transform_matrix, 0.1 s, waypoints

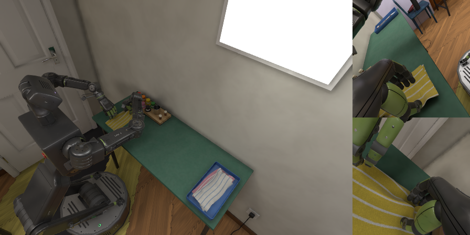R 523 119 21, 0 0 -100, -3 100 0, 37, tips 15 21 124, 21 72 125, 4 73 125, -12 73 122, -28 75 109. L 371 137 69, 0 -6 -100, -1 100 -6, 37, tips 15 -21 124, 21 -72 125, 4 -73 125, -12 -73 122, -28 -75 109. Base. Camera -56 -827 1076, 54 44 -72, 66 -75 5
right matrix: -0.999 -0.033 0.002 0.523 -0.033 0.999 0.004 0.119 -0.002 0.004 -1.000 0.021; gripper: 0.037; thumb: 0.015 0.021 0.124; index: 0.021 0.072 0.125; middle: 0.004 0.073 0.125; ring: -0.012 0.073 0.122; little: -0.028 0.075 0.109
left matrix: -1.000 -0.015 0.004 0.371 -0.015 0.998 -0.057 0.137 -0.003 -0.057 -0.998 0.069; gripper: 0.037; thumb: 0.015 -0.021 0.124; index: 0.021 -0.072 0.125; middle: 0.004 -0.073 0.125; ring: -0.012 -0.073 0.122; little: -0.028 -0.075 0.109
base: 0.000 0.000 0.000

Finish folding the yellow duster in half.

right matrix: -0.999 -0.034 -0.001 0.523 -0.034 0.999 -0.004 0.119 0.001 -0.004 -1.000 0.019; middle: 0.005 0.073 0.126; little: -0.028 0.074 0.109
left index: 0.021 -0.073 0.125; middle: 0.004 -0.072 0.126
